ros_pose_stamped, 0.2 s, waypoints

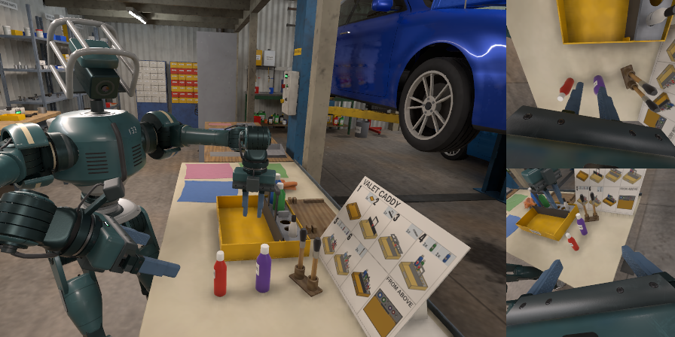R 612 -188 271, 14 81 -58, 99 -17 0, 110. L 554 153 209, -1 -1 -100, 83 56 -2, 28. Base. Camera 1032 -444 588, -60 74 -31, 77 64 4
right_pose: {position: {x: 0.6121, y: -0.1882, z: 0.2710}, orientation: {x: -0.677, y: -0.574, z: -0.352, w: 0.296}}
right_gripper: {position: 0.1100}
left_pose: {position: {x: 0.5536, y: 0.1533, z: 0.2090}, orientation: {x: -0.471, y: -0.882, z: 0.008, w: 0.002}}
left_gripper: {position: 0.0278}
base: {forward: 0.0000, left: 0.0000, turn_left: 0.000}

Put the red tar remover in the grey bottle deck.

left_pose: {position: {x: 0.5520, y: 0.1097, z: 0.2070}, orientation: {x: -0.502, y: -0.865, z: 0.008, w: 0.002}}
base: {forward: 0.0001, left: 0.0000, turn_left: 0.000}
